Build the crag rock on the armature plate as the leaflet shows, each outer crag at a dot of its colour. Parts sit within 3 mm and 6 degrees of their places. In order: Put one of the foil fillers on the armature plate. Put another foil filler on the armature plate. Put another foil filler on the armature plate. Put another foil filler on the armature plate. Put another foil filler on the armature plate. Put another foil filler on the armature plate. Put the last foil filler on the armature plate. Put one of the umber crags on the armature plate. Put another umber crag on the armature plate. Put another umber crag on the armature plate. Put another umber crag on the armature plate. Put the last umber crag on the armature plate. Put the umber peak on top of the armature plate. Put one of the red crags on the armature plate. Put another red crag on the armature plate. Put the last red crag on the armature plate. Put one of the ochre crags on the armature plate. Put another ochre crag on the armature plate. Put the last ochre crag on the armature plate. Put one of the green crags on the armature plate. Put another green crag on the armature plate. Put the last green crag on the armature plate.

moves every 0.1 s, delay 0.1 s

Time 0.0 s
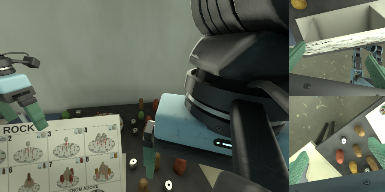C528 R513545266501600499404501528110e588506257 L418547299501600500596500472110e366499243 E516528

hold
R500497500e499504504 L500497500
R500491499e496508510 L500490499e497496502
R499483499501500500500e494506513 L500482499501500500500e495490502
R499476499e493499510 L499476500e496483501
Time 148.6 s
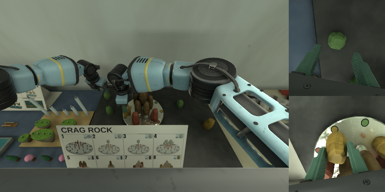C546 R471614334500600500498500600037e539541304 L427619377507597525596500472058e395541297 E500546

hold
hold
R504501503
R508503506
R508504506
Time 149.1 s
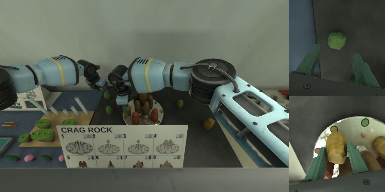C546 R472614335500600500498500600037e540541304 L427619377507597525596500472058e395541297 E500546

R505503504
R502503502
R500504500e499499500
R500507500e498500500
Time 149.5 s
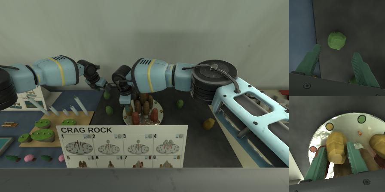C546 R474616337500600500498500600037e541542304 L427619377507597525596500472058e395541297 E500546

R500508500
hold
hold
R500500500
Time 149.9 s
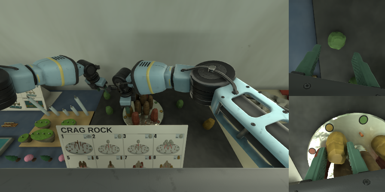C546 R474619337500600500498500600037e541543304 L427619377507597525596500472058e394541297 E500546

hold
R500500500
R500504500
R500508500
R500508500
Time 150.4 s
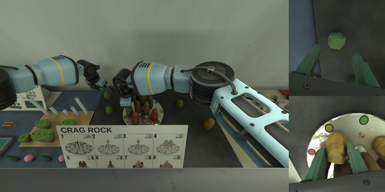C546 R474621336500600500498500600037e540544304 L427619377507597525596500472058e394541296 E500546

R500505500500500500510
R500502500500500500505
hold
hold
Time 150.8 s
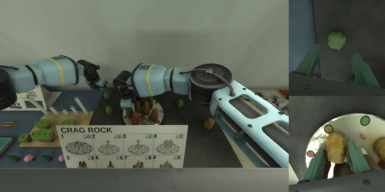C546 R474622336500600500498500600042e540545304 L427619377507597525596500472058e394541296 E500546

R500497500
R500483500
R500466500
R500451500
R500443499
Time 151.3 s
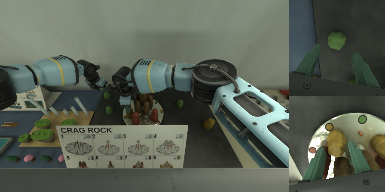C546 R474614337500600500498500600042e541541304 L427619377507597525596500472058e394541296 E500546

R502442499500502500500
R506445499500504500514
R518452499500506499500
R531460497500507499500
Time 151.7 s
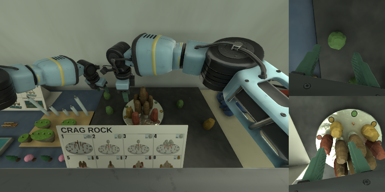C546 R475590336500600500501500600045e544527303 L427619377507597525596500472058e395541297 E500546

R545470496499509499500
R555478496499511498500e549480495
R561486495499513498500
R562492495499514498500
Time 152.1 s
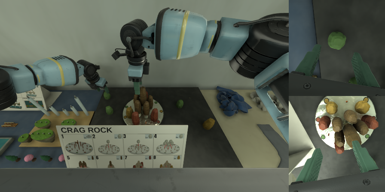C546 R497575335502600500517500599056e568516301 L427619377507597525596500472058e394541296 E500546

R562499495499514498500
R562502495499515497500
R562506494499515497500e548499482
R561509494499515498500e546501480
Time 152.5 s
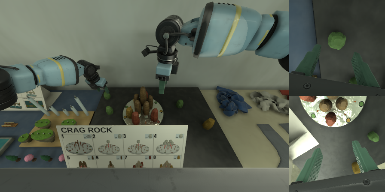C546 R524575332505600498538500592056e590515295 L427619377507597525596500472058e394541297 E500546

R561512494498515498500e544506479
R561515494498515498500e542511478
R559517494499515498500e539511476
R558522493498514498500e536512475
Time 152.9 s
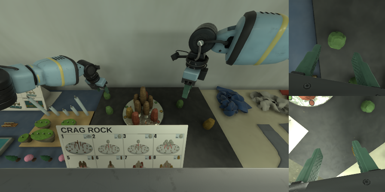C546 R547579330507600495556500583056e605518287 L427619377507597525596500472058e394541296 E500546

R556526493498513498500
R554530493499513498500
R549536493499512498500
R543541492499511499500
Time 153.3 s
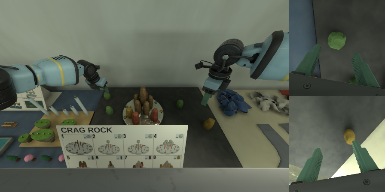C546 R574592326508599491573500568056e622527274 L427619377507597525596500472058e394541297 E500546

R532544493499509499500
R520544494499507499500
R509536496e501512501
R504526497e500506501
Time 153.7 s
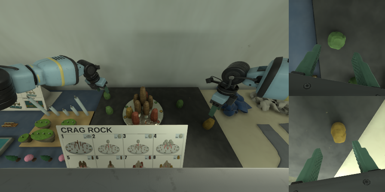C546 R585609323508599489581500559056e626534271 L427619377507597525596500472058e394541297 E500546

R501513499
hold
hold
hold
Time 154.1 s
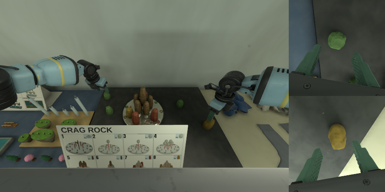C546 R587616323508599489581500559056e626535271 L427619377507597525596500472058e395541297 E500546

R501515498500500500494
R502529496
R503528496
R502518498
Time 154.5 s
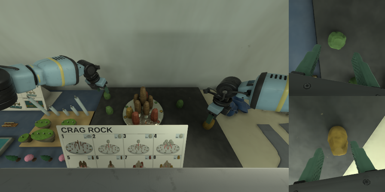C546 R587624321508599488581500559050e626538272 L427619377507597525596500472058e395541297 E500546

R500511498
R500506499
hold
R500501500
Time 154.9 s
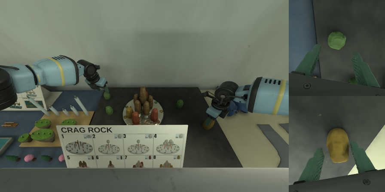C546 R588628321508599489581500559050e626540272 L427619377507597525596500472058e395541297 E500546

R500500500500500500460
R500500500500500500460
R500500500500500500460
R500500500500500500490
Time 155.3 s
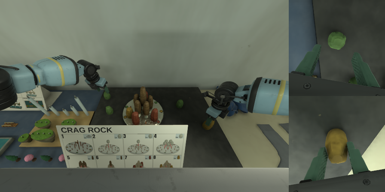C546 R588628321508599489581500559037e626540272 L427619377507597525596500472058e395541297 E500546

R500500500500500500490
R500500500500500500490
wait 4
R498491500500501500500
R494481501500503500500
R479480507500511500500
R463485512500520500500e481491523
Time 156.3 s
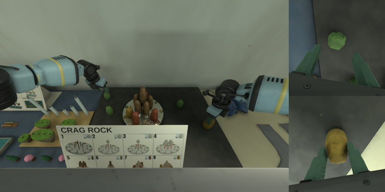C546 R586624321508599489582500557037e626539272 L427619377507597525596500472058e394541296 E500546

R455489515500527500500e475492528
R455491515500530501500e475495525
R457492514500531501500
R459493512500531501500
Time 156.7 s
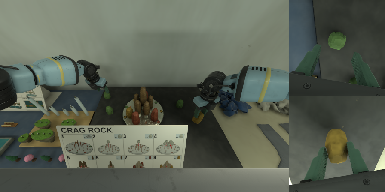C546 R567619328502599486598500518037e614536285 L427619377507597525596500472058e395541297 E500546

R460494512500531500500
R461494513500531500500
R462494513500531501500
R461494513500531501500
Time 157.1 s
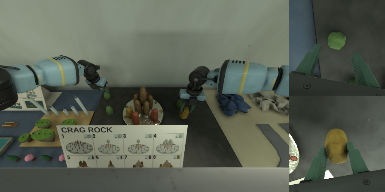C546 R552617333497599486597500477037e606536291 L427620377507597525596500472058e395541297 E500546

R459494514500531501500e472495516
R458495514500531500500
R458496515500529500500
R458496515500526501500
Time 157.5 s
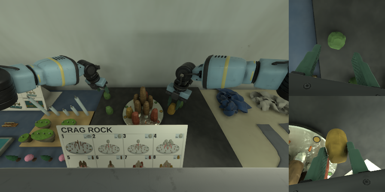C546 R532614339491599490573500431037e591534299 L427619377507597525596500472058e395541297 E500546

R465498512500520501500
R475501508500513500500
R488501504500507500500
R497500501
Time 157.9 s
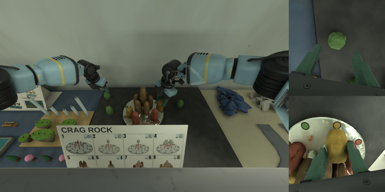C546 R518614344488599492552500415037e582535302 L427619377507597525596500472058e395541297 E500546

hold
hold
R496503500
R493506500
